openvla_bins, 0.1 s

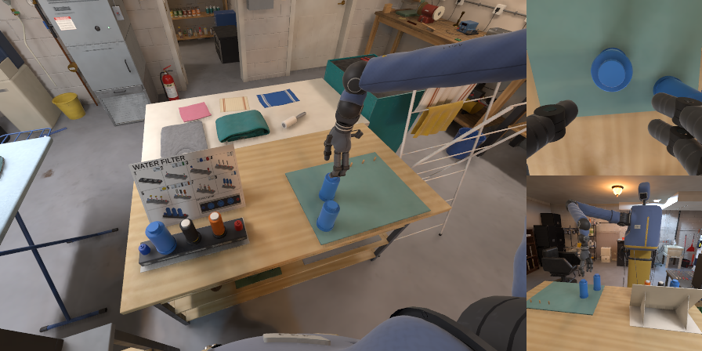R 278 -44 905, 0 67 74, 15 73 -66, 75, tips 0 -50 177, 15 48 178, -15 48 178. Head -9 48. Camera 881, 0 -67 -74

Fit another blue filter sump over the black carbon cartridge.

133 132 136 128 126 125 127 128 128 128 128 128 128 128 128 128 128 128
